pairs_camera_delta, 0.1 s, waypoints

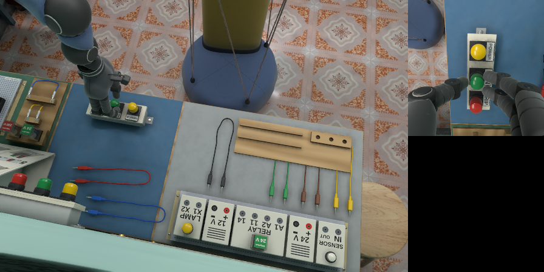R -270 -104 959, 2 35 94, -21 92 -33, 25, tips 0 -25 177, 15 23 178, -15 23 178. Base. Camera 949, -2 -34 -94

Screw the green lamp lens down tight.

position x=-1 y=+0 z=-3 rotation rx=-0.8 ry=-14.8 rz=-40.7 grip=+1 thumb thumb_x=+0 thumb_y=+1 thumb_z=+0 index index_x=+0 index_y=+1 index_z=+0 middle middle_x=+0 middle_y=+0 middle_z=+0 | base forward=+0 left=+0 turn_left=+0.0
